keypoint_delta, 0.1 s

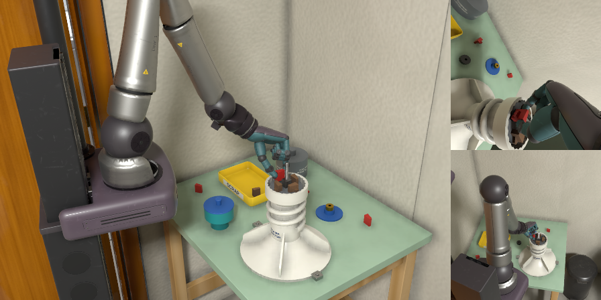R 111 695 1130, 28 86 -43, 84 0 54, 9, tips 15 30 124, 15 64 125, 7 45 62, -10 43 56, -22 42 51. Base. Camera 1577, -2 48 87, 100 4 0

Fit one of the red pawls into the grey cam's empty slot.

R498503498512501507497500497t501517494i503482494m500500500r500499500l501500500 B500500500
